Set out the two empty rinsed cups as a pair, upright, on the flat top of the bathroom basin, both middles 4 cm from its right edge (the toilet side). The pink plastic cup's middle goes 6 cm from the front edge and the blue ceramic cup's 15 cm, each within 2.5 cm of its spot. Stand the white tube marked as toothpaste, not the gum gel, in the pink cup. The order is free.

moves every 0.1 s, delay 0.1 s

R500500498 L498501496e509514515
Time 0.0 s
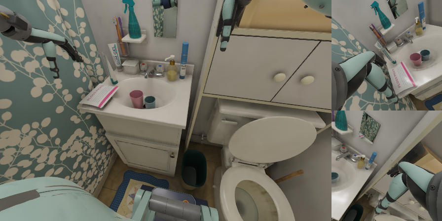C548 R539533352500600500522500598096t515488623i521606624m504606625r487607622e599516287 L410557358499600500477500403096t515512623i521394624m504394625r487393622e362551275

hold
hold
hold
hold
hold
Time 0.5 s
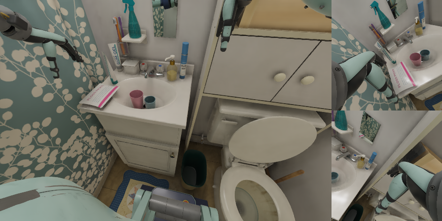C548 R539533352500600500522500598096t515488623i521606624m504606625r487607622e599516286 L410557358499600500478500403096t515512623i521394624m504394625r487393622e363553276

hold
L497501497
hold
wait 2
R500499497 L499502497
R505503492500499500500 L507506499500501499500t500497501i500503501m500504500r500504500
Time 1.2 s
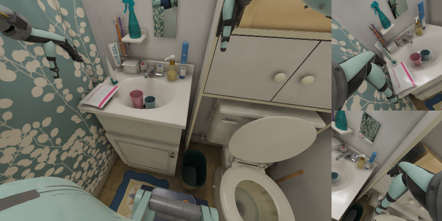C548 R539533352500600500521500598096t515488623i521606624m504606625r487607622e599516287 L410557358499600500478500403096t515512623i521394624m504394625r487393622e363553276

R512509485500497500500 L517511502501503499500t500496501i500505501m500505500r500505500
R520515477500493500500 L529517505501505500500t500495501m500505500r500505500
R525518471500490500500 L538521507500507500500t500496501i500504500m500504500r500504500
R528521468500488500500 L542524508500510500500t500494501i500503500m500502500
R529522466500487500500 L542525508500511499500t500485502i500508501m500504500
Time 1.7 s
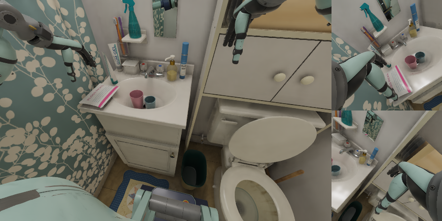C547 R546539344500600500512500599096t515488623i521606624m504606625r487607622e611522279 L422564361499600500471500404092t515507624i521400625m504399625r488399622e368559283

R529522466499486500500 L542525508501510499500t500497500i500502500m500501500
R528522465499485500500 L543525508501509499500t500503499i500498500
R528522466499485500500 L543525508500506500500
R529522466500486500500 L543526509500503500500t500505499
R528521468500488500500 L543526510
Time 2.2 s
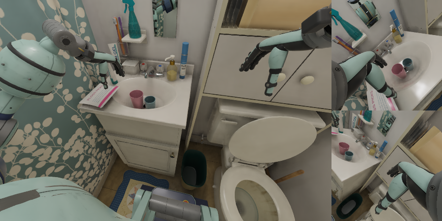C547 R562552326501600500486500599096t515488623i521606624m504606625r487607622e630534257 L445578366500600500455500411087t515503625i521401626m504401625r488400622e381571295

R525519470499490500500 L541527510
R519514476499493500500 L538529513
R513509484 L535531515
R507505492499499500500 L530532518
L524531519
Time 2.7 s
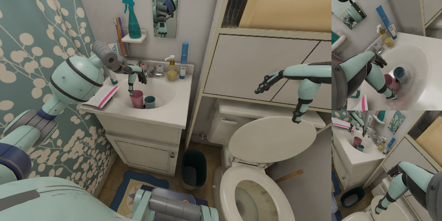C547 R574561313501600501470500596096t515488623i521606624m504606625r487607622e638539233 L466594374500600500454500411089t515505624i521401626m504401625r488400622e397581304

L516525516
L509518511
R499498498 L503509505
hold
hold
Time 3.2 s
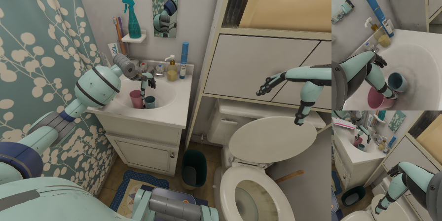C548 R575562312500600500470500595096t515488623i521606624m504606625r487607622e638539232 L475606381500600500454500411089t515505624i521401626m504401625r488400622e406585306

hold
hold
hold
L500498498
R499498498 L499498497
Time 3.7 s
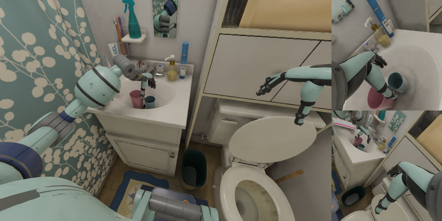C548 R575561312500600500470500595096t515488623i521606624m504606625r487607622e638539232 L475606381500600501454501411089t515505624i521401626m504401625r488400622e406585306

L499498498
R500499498
hold
hold
hold
L502506500500501500500t500496500i500503500m500504500r500503500
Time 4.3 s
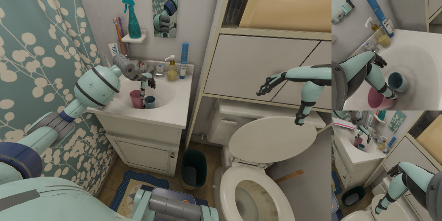C548 R575561312500600500470500595096t515488623i521606624m504606625r487607622e638539232 L474605381500600501454501411089t515505624i521401626m504401625r488400622e405585306

L503514501t500494500i500505500m500505500r500505500
L503522501m500505500r500505500
L503526501t500495500i500504500m500505500r500505500
L502528500499500500500t500494500i500504500m500505500r500505500
L500527499i500504500m500505500r500505500
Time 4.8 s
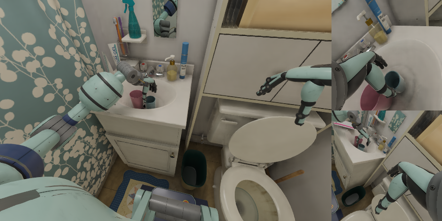C548 R575561312500600500470500595096t515488623i521606624m504606625r487607622e638539232 L476614382500600500453500411077t515499624i521406626m504407625r488406622e407588304

L500522498t500495500i500504500m500505500r500505500
L500516498t500495500i500504500m500505500r500505500
L499508499t500495500i500504500m500505500r500505500
Lt500501500i500504500m500505500r500505500
Lt500501500i500504500m500505500r500505500
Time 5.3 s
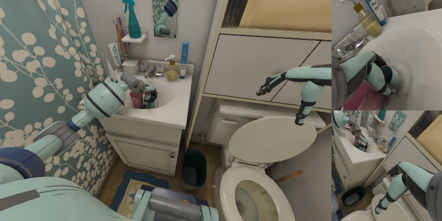C547 R575561312500600500470500595096t515488623i521606624m504606625r487607622e638539232 L476625382500600499453499412064t515493624i521413626m504415625r488414622e408592302

Li500504500m500505500r500505500
Li500505500m500505500r500505500
Li500505500m499500500r500505500
Li500505500m500499500r500505500
L500499498i500505500r500505500
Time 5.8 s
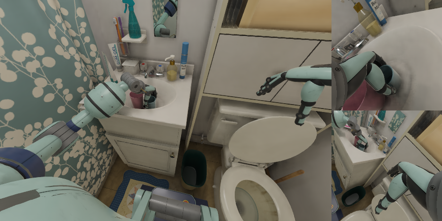C548 R575561312500600500470501595096t515488623i521606624m504606625r487607622e638539232 L476625382500600500453500411059t515494624i521419626m504420625r488421622e408592302

Lt500494501i500502500m500502500r500502500
Lt500486500i500505499m500505499
Lt501478499i500509499m500507499
Lt501478498i500511499
Li500512498m500507498r500501500
Lm500508498
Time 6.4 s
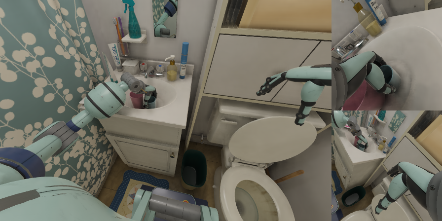C547 R575561312500600500470500595096t515488623i521606624m504606625r487607622e638539232 L476625382500600499453500411055t515491625i521421626m504420625r488425622e408592302

L500497499i499513498
L500490499
L500480498
L499467498
L499455497
L501448497
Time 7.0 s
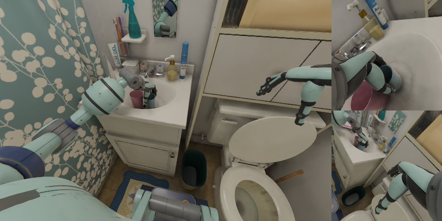C548 R575561312500600500470501595096t515488623i521606624m504606625r487607622e638539232 L476617382500600500453500411055t515491625i521421625m504421625r488426622e407590303

L505446496
L517452492
L528459489
L540472486501500500500
L547485485
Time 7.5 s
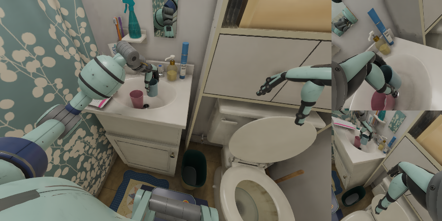C548 R575561312501600500470501595096t515488623i521606624m504606625r487607622e638539232 L483593379500600500454500411055t515491625i521421625m504421625r488426622e413581312

L551493484
L551496485
L550499484e541496509
L545500485
L532504489
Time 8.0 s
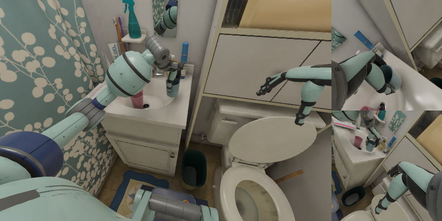C548 R575561312501600500470501595096t515488623i521606624m504606625r487607622e638539232 L509589372500600500454500411055t515491625i521421625m504421625r488426622e432580318

L519508493
L508506496
hold
hold
hold
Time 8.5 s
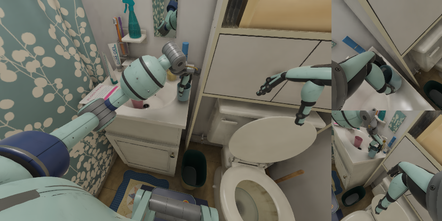C548 R575561312500600500470501595096t515488623i521606624m504606625r487607622e638539232 L519592369500600500454500411055t515491625i521421625m504421625r488426622e440581318

L499504499
L498510499
L498512499
L498509498
L499504498
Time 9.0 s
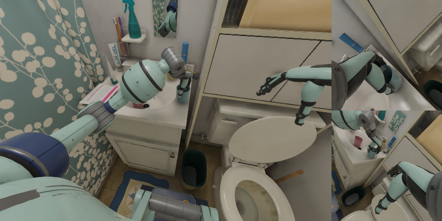C548 R575561312500600500470501595096t515488623i521606624m504606625r487607622e638539232 L518596369500600500454500411055t515491625i521421625m504421625r488426622e439583317

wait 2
Lt500485498i500509499m501505499
L500498499t500495500i500503500m500502500
Lt500501500i500499500m500499500
Lr500499500
L499498498i500499500m500499500r500498500
Lt500501500i500499500m500499500
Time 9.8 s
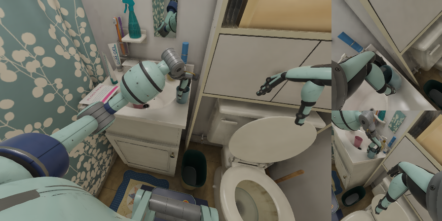C548 R575561312500600500470501595096t515488623i521606624m504606625r487607622e638539232 L518597369500600500454500411059t515493625i521419625m504419625r488426622e438583316

Lt500503500i500497500m500497500r500496500
Lt500506500i500491500m500492500r500491500
Lt500508500i500488500m500489500r500485500
Lt500510500i500488500m500488500r500482500
Lt500510500i500489500m500488500r500483500
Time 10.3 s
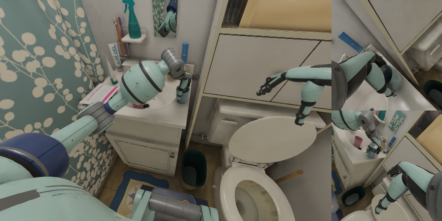C548 R575561312500600500470500595096t515488623i521606624m504606625r487607622e638539232 L518596369500600500454501411076t515500625i521409626m504410625r488413622e438583316

Lt500510499m500489500r500486500
Lt500507498i500491498m500489499r500489500
Lm501493500
L500496499i500495499
L500486498
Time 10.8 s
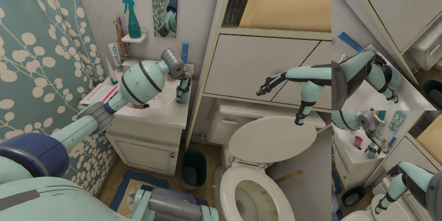C548 R575561312500600500470500595096t515488623i521606624m504606625r487607622e638539232 L518596369500600500454500411096t515512623i521395624m504394625r488393622e438583316

L497475498501501500500
L487468499502505502500
L475468500503509503500
L462480501504513504500
L454493500505515504500
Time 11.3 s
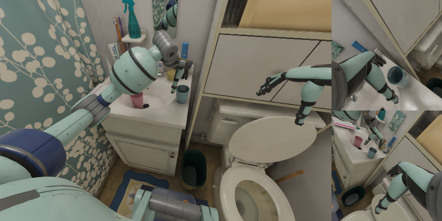C548 R575561312500600500470500595096t515488623i521606624m504606625r487607622e638539232 L511583369497600504445502416096t515512623i521394624m504393626r488393622e435578319

L453499500505516504500
L456499500506516505500
L459500500506516505500
L459501501505516505500
L459503502505516505500
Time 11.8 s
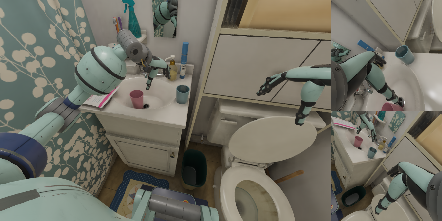C548 R575561312500600500470500595096t515488623i521606624m504606625r487607622e638539232 L487583371492598517423504436096t515512623i521394624m504393626r488393622e412577314

L458507502505517505500
L457512504505516505500
L457518506505515505500
L461525508505513504500
L467528509504511503500
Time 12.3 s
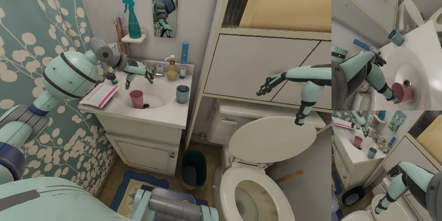C547 R575561312500600500470500595096t515488623i521606624m504606625r487607622e638539232 L465589374489595529407501462096t515512623i521394624m504393626r488393622e392575304

L477525507502506502500
L487518505
L495509501
L498502499500500500500
hold
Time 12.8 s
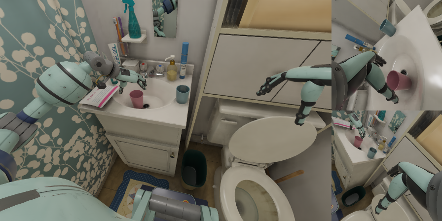C548 R575561312500600500470501595096t515488623i521606624m504606625r487607622e638539232 L456599377490594532405500469096t515512623i521394624m504393626r488393622e386576297

hold
hold
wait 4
L503505502t500496502i500502501m500503500r500502500
L505512505t500494502i500501500m500501500r500505500
L506520508t500489503i500503501m500502500r500504500
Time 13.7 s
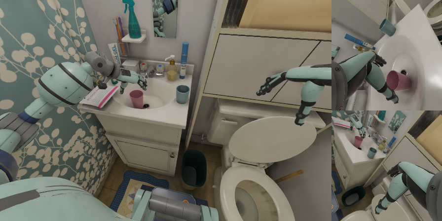C547 R575561312500600500470500595096t515488623i521606624m504606625r487607622e638539232 L457600378490594532405500469096t515512623i521394624m504394626r488394622e386577297

L504524509t500499500i500503501r500500499
L501526509t500501500i500503501m499500500r500500499
L498525508t500504499m500503500
L497521505r500501500
L498514503i500499500
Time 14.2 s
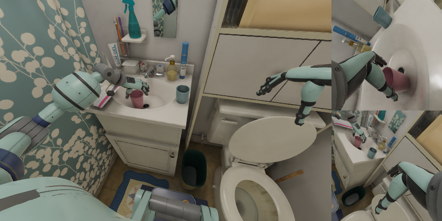C548 R575561312500600500470500595096t515488623i521606624m504606625r487607622e638539232 L458614384490594532405500469095t515508624i521399626m504397626r488397621e391582298

L498507501
hold
hold
L500498499
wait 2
L499500499t500497500i500501500m500503500r500504500
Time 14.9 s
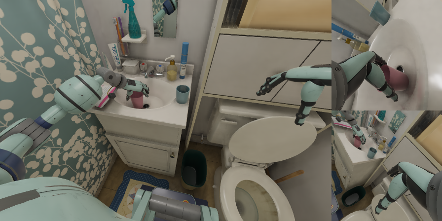C548 R575561312500600500470500595096t515488623i521606624m504606625r487607622e638539232 L457617385490594532405500469095t515508624i521398625m504398626r488398621e391583298

Lt500495500i500503500m500504500r500506500
Li500504500m500504500r500506500
Lt500496500i500504500m500505500r500506500
Lt500495500i500504500m500505500r500506500
Lt500495500i500504500m500505500r500506500
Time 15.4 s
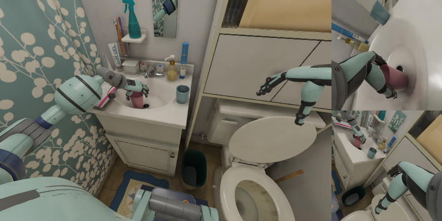C548 R575561312500600500470500595096t515488623i521606624m504606625r487607622e638539232 L457617385490594532405500469084t515502624i521403626m504404625r488405621e391583298

Lt500495500i500504500m500505500r500506500
Lt500495500i500504500m500505500r500506500
Lt500495500i500504500m500505500r500506500
Lt500495500i500504500m500505500r500506500
Lt500501500i500503500m499500500r500505500
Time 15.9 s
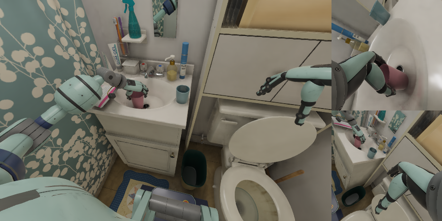C548 R575561312500600500470500595096t515488623i521606624m504606625r487607622e638539232 L457617385490594532405500469070t515495624i521410626m504411626r488415621e391583298

Li500504500r500501500
Li500504500m500499500r500499500
hold
Li500499500
Lt500494500i500501500m500502500r500501500
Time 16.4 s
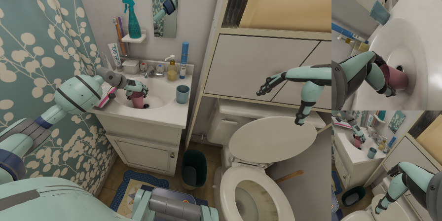C548 R575561312500600500470500595096t515488623i521606624m504606625r487607622e638539232 L457617385490594532405500469070t515497624i521414626m504411626r488416621e391583297

Lt500489501i500504500m500503500
Lt500486500i500507500m500504500r500502500
L500498498m500504499
L500491497i500508499m500505499r500502500
L501483495
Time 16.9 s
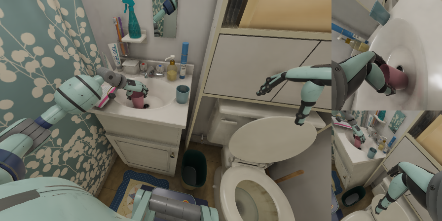C548 R575561312500600500470501595096t515488623i521606624m504606625r487607622e638539232 L457617384490594532405500469066t516494625i521413626m504412625r488416621e391583297

L501471492t500488500i500508500r500502500
L502461489i500507500r500502500
L503454487
L505452485
L511453482e506484515
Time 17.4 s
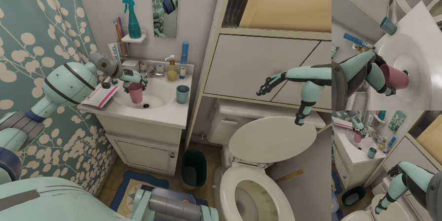C548 R575561312500600500470501595096t515488623i521606624m504606625r487607622e638539232 L459598380489594533405500469066t516495625i521414625m504413625r488417621e389578299

L519458479
L529469476
L537479474
L542488473
L544494474
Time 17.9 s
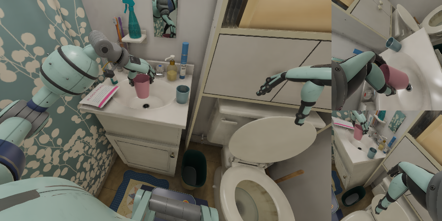C547 R575561312500600500470501595096t515488623i521606624m504606625r487607622e638539232 L473582368490594533405500469066t516495625i521414625m504413625r488417621e393572306

L545498474
L545499474
L545499473
L544498474
L542499475
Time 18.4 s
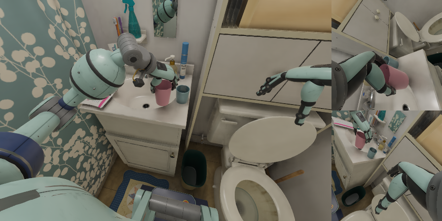C548 R575561312501600500470501595096t515488623i521606624m504606625r487607622e638539232 L497581354490594532405500469066t516495625i521414625m504413625r488417621e409575314

L539501477
L528505483
L517508489
L507506494
Lt499487499m500503500r500502500
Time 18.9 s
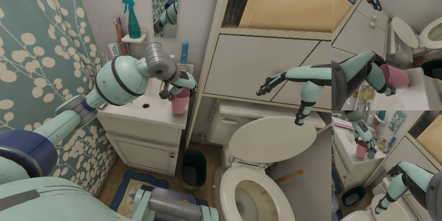C548 R575561312500600500470500595096t515488623i521606624m504606625r487607622e638539232 L513584346490594532405500469066t516495625i521414625m504413625r488417621e424577318

hold
hold
L500506498
L499512498501500500500
L499513498
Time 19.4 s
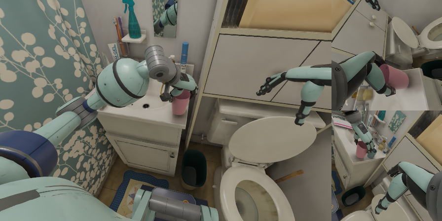C548 R575561312500600500470500595096t515488623i521606624m504606625r487607622e638539232 L513586346490594532405500470066t515494624i521414625m504412625r487417621e424579317

L499509498
L500505498
L500501498
hold
hold
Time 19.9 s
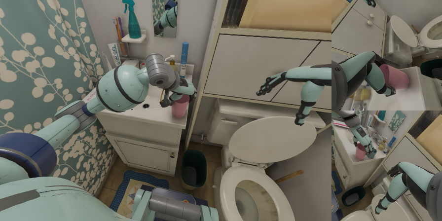C547 R575561312500600500470500595096t515488623i521606624m504606625r487607622e638539232 L512590345490594533405500470066t515494624i521414625m504412625r487417621e423581315

hold
hold
L500501499
L500503499
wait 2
Lt502487500i499507500
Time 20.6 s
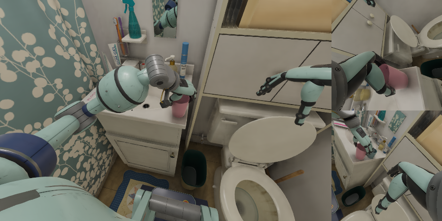C547 R575561312500600500470500595096t515488623i521606624m504606625r487607622e638539232 L512590346490594533405501470066t514494624i521415625m504413625r487417621e423581315

hold
Lt502490500i499505500m500502500
L500500499t500497500i500502500m500501500r500501500
L500499499t499500500i501500500m500499500r500499500
L500498499t499501500i501499500
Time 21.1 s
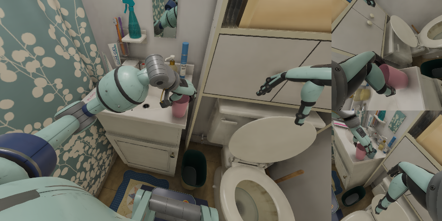C547 R575561312500600500470500595096t515488623i521606624m504606625r487607622e638539232 L512590346490594533405500470067t515495624i521414625m504413625r487418621e423581315

Lm500498500r500498500
Lt500501500i500499500r500498500
L500498498t500503500i500497500m500497500r500496500
L500493498t500506500i500492500m500494500r500491500
L500486498t500508500i500490500m500491500r500487500
L500479499t500508500i500490500m500490500r500488500
